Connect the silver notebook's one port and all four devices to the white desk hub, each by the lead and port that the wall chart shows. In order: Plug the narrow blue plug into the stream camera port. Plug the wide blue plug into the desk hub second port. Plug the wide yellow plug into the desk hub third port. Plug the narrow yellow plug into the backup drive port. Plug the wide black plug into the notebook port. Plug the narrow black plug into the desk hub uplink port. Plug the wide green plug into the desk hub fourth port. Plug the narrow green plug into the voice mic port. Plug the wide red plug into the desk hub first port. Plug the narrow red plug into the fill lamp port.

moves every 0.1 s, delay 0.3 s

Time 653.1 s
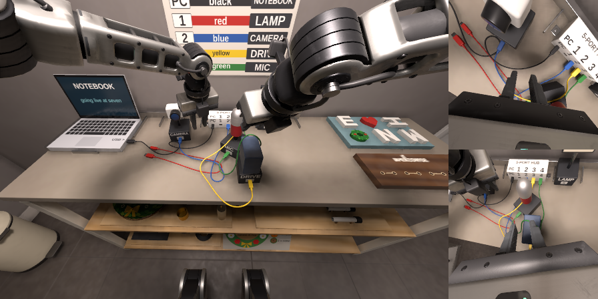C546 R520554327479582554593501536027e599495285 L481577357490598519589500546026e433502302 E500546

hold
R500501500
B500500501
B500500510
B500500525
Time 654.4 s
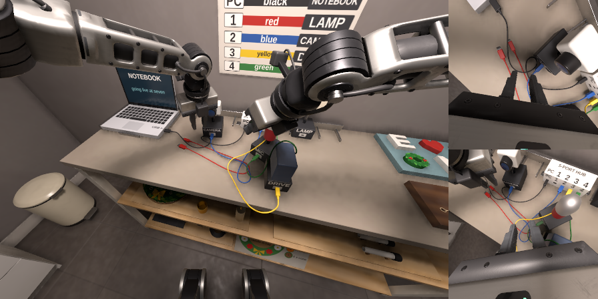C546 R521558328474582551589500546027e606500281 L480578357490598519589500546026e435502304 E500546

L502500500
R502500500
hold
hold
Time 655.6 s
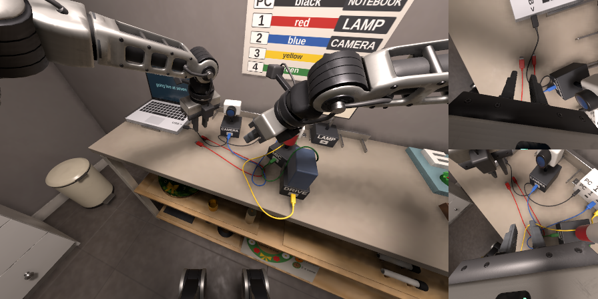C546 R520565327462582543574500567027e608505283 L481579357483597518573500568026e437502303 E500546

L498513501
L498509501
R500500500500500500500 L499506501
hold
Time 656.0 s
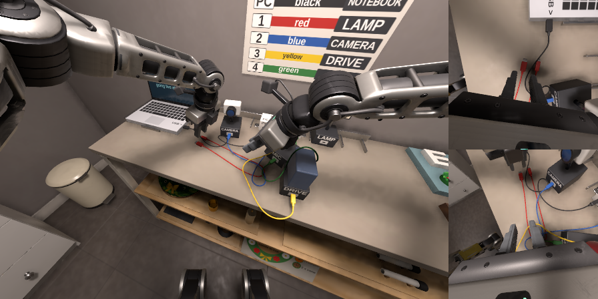C546 R519570325453582533559500581027e611510282 L481586357477596516558500581026e442505304 E500546

hold
hold
hold
hold
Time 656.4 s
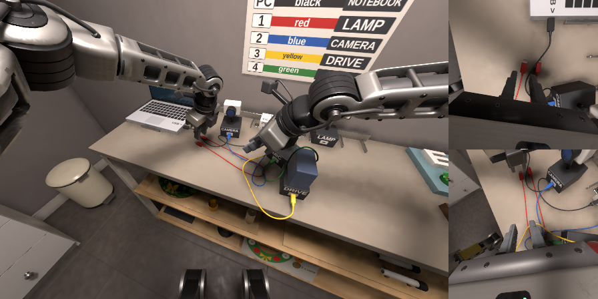C546 R519570325453582533558500581027e611510282 L480588357478596516558500581026e442507305 E500546

R500499498
hold
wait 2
L495509504500500500497
L490517508
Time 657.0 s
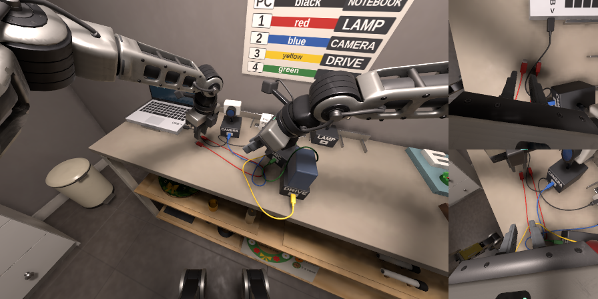C546 R519570325453582533559500581027e611510281 L480588357478596516559500581026e442507305 E500546

L487522509e493520504
L488523508e493522504
L494522504
L501518500
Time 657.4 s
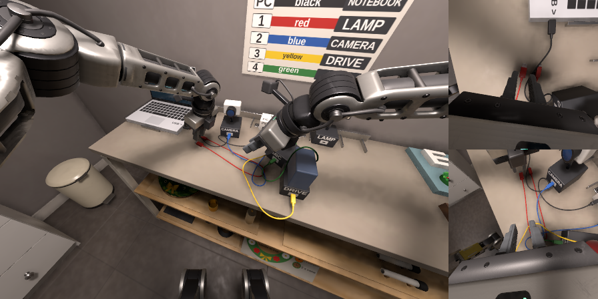C546 R519570325453582533559500581027e611510281 L477593359478596516558500581023e442509305 E500546

L505510497
L506504496
L506501496
L505500497
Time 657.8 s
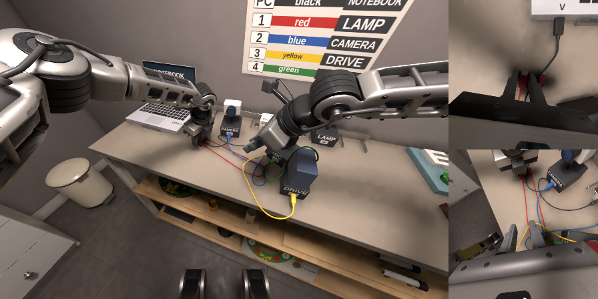C546 R519570325453582533559500581027e611510281 L476601360478596516558500581023e440517307 E500546

hold
hold
hold
L501500499500500500477
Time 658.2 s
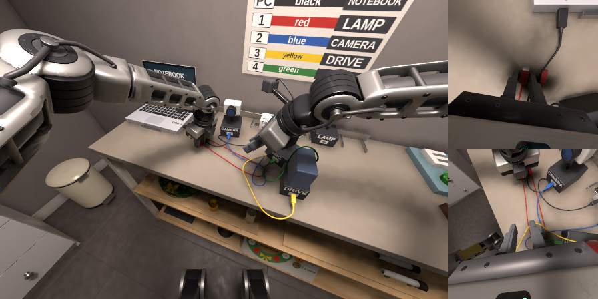C546 R519570325453582533559500581027e611510281 L478602359478596516558500581023e442517307 E500546

L503500499
hold
hold
hold
R493502509500499499500 L495489498
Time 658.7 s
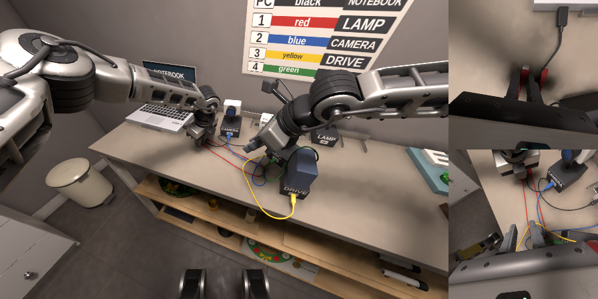C546 R519570325453582533559500581027e611510281 L478602359478596516558500581015e442517307 E500546

R485505519499499498500 L488479497
R476507528498499497500 L475478494
R470509536497498496500 L463483491499501500500
R466510541497498496500 L455487489e455492488
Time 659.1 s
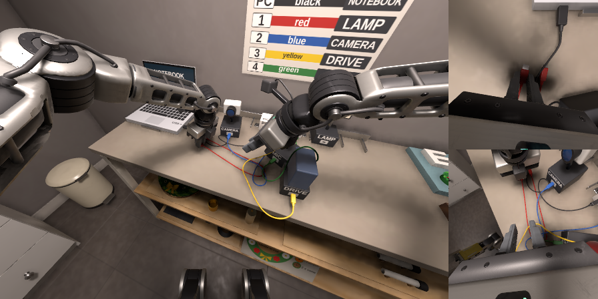C546 R518570326454582533558500581027e610510283 L478600358478596516559500581015e441516307 E500546

R465511543497498496500 L454489488e454495485
R466511543498498495500 L455490488
R466511543498498495500 L457490490
R469512539498499496500 L464492491e469499483
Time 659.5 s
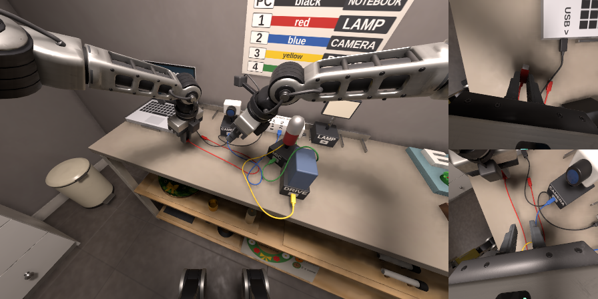C546 R506574341457586528556501583027e594511296 L464592355478596516559500580015e426509303 E500546

R473512532499499497500 L473494493e475504486
R482514521 L482496495e483506491
R490516512500500499500 L489497497e490502494
R496514506 L493499498
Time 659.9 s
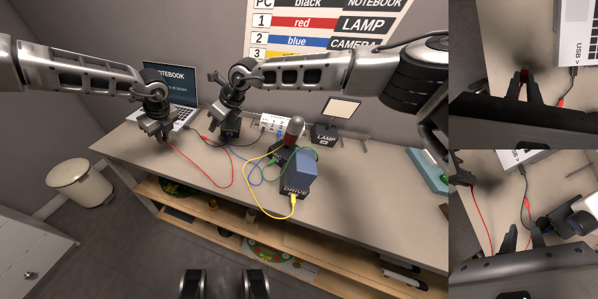C546 R492579359463590523554501584027e571517305 L446588351478596516559500580015e410507295 E500546

R497510503 L495499499
R498506502
R499505500
R500503500
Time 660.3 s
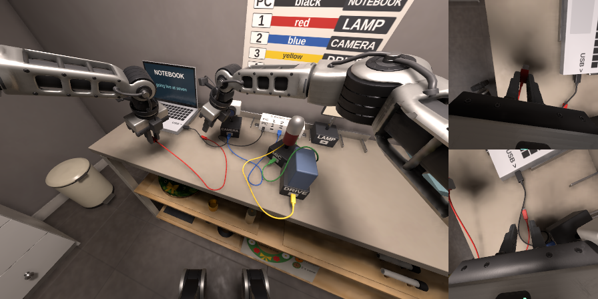C546 R487585365464591522553500585027e560523307 L440587349478596516559500580015e404508292 E500546

hold
hold
hold
R506502494499508499494
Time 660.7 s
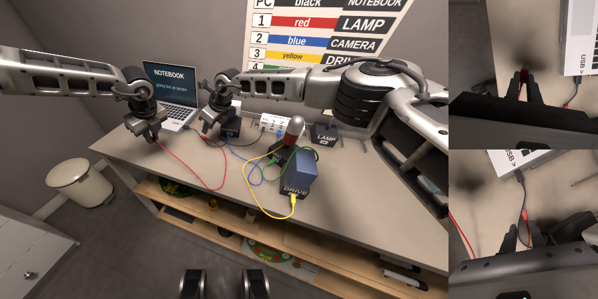C546 R486588365464591522553500585027e560524307 L439586349478596516559500581015e404508291 E500546

R513505486497516497500
R519508478496524495500
R523510473494530494500
R525511471493533495500e503478497
R525512473493532496500
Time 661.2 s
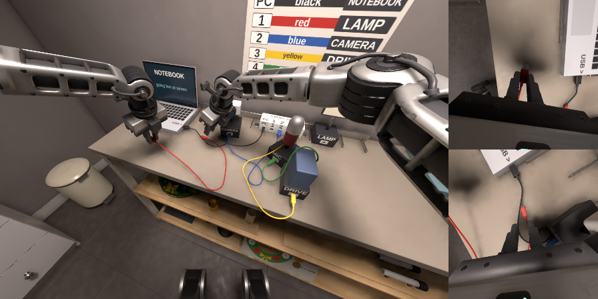C546 R488589362469592524563500578021e562521307 L439587349478596516559500581015e404508292 E500546

R520515479494525497500
R513518486495517498500
R506517492497509499500
R501513497
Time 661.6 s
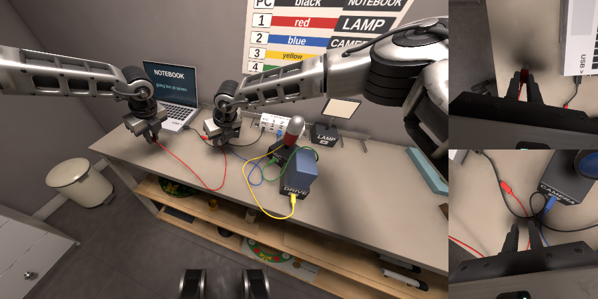C546 R499593350488596526591500542021e564513305 L439587349478596516559500581015e404508292 E500546

R500509500
R500506501
R500503500
hold
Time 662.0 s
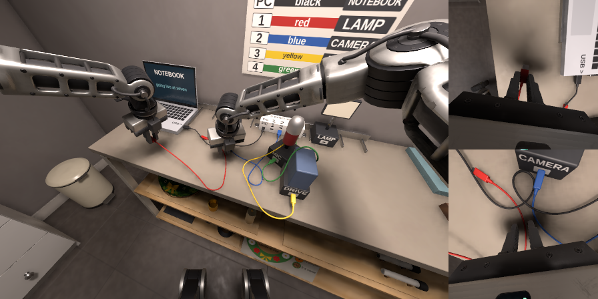C546 R502600346493597523596500527021e564515306 L439586349478596516559500581015e404508292 E500546

hold
R500500500500500500480
hold
hold
